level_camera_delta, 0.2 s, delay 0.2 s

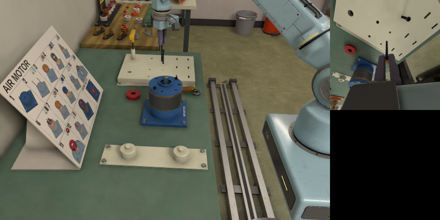R -6 437 1074, -1 100 0, 68 0 73, 8. Base. Camera 574, 1 58 81, 100 -2 0

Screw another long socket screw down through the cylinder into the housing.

R498483449500411500492 B500500500
